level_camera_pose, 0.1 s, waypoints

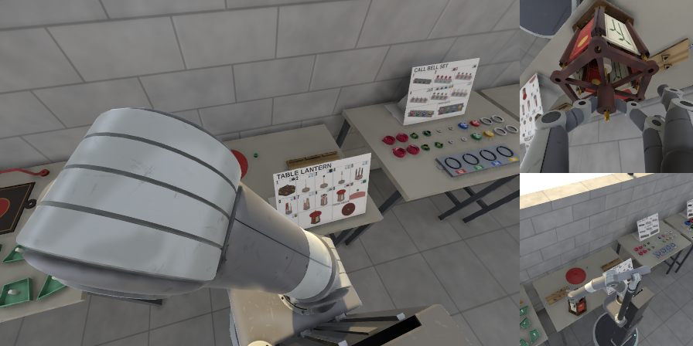R -280 650 303, 17 86 49, -91 -6 42, 24, tips 0 -25 175, 30 95 176, 0 22 177, -30 100 175. Base. Camera 1681, 0 81 58, 100 0 0
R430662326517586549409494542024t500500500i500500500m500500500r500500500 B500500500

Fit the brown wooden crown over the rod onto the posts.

R430669326517586549409494542009t500524490i500501499m500463482 B500500501
